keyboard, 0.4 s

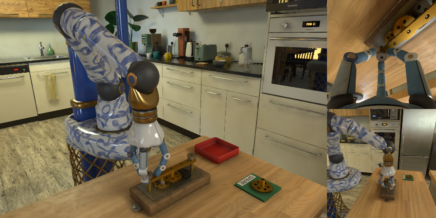R -48 351 538, 0 100 0, 81 0 -59, 30, tips 0 -23 147, 20 12 147, -20 11 146. Base. Camera 1288, -1 31 95, 100 2 0

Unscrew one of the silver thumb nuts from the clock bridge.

> e50 thumb 0 -1 0
